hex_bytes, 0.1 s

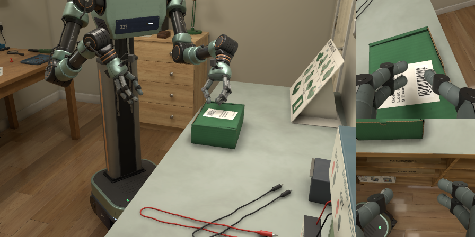R -150 450 1214, 56 82 -14, -25 0 -97, 62, tips 0 -40 145, 12 39 146, -12 39 146. L 134 477 1240, -23 71 -67, -84 20 51, 22, tips 0 21 145, 12 -19 147, -12 -19 147. Base. Camera 601, 0 41 91, 100 0 0

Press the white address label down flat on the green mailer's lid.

7FD7FD7FF80080080086E800800800800800800800800800800800800800800800D1B800800800800800800800800800800800800
